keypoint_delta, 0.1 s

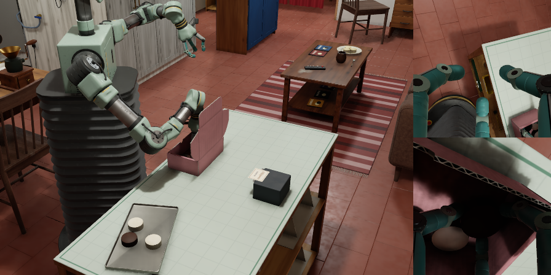R -38 1054 1770, 9 98 16, 55 -18 82, 51, tips 0 -34 146, 29 16 146, -29 17 146. L -58 763 2175, 44 88 15, 88 -41 -23, 50, tips 0 33 147, 29 -17 147, -29 -16 147. Base. Camera 1097, -1 50 86, 100 1 0

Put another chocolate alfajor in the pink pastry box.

R500516500509496512493502488t500507498i490495497m509495497 L500500500504498499496502501t500500500i500500500m500500500 B500500500
